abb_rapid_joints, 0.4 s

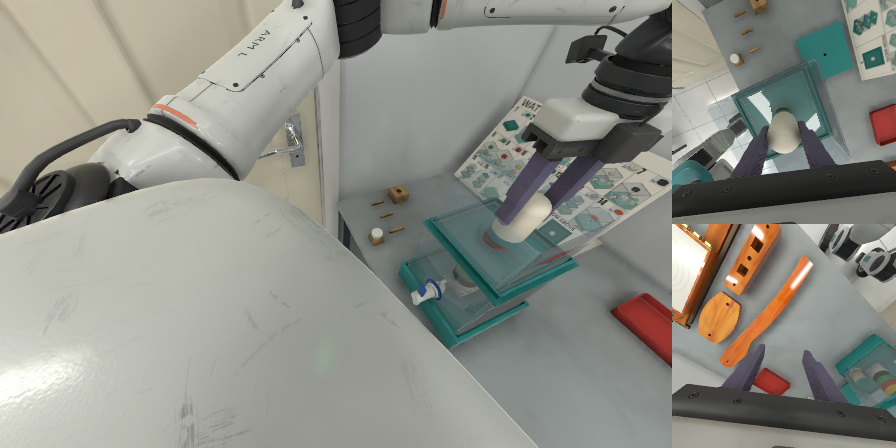R joints 111 64 -100 110 96 -85 29, 469 -297 258, 20 6 -98, -28 96 0, 67. L joints 111 23 -99 80 110 -93 -62, 505 106 295, -1 0 -100, 88 -47 -1, 50. Torso joints 383. Base. Head 54 49. Camera 116 64 569, 38 53 -75, 81 -58 0
T_ROB_R: MoveAbsJ [110.9,64.5,-99.8,110.0,95.7,-84.6,29.2], vmax, fine, tool0;
T_ROB_R: g_MoveTo 67.5;
T_ROB_L: MoveAbsJ [111.3,22.7,-98.9,79.8,109.6,-93.5,-62.1], vmax, fine, tool0;
T_ROB_L: g_MoveTo 50.4;
Set_torso [383.4];
Set_base [0.0,0.0,0.0];
Set_head [54.4,48.9];

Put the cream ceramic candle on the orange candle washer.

T_ROB_L: MoveAbsJ [110.4,23.6,-99.2,80.5,108.7,-92.7,-62.5], vmax, fine, tool0;
T_ROB_L: g_MoveTo 40.4;
Set_base [0.0,-0.1,0.0];
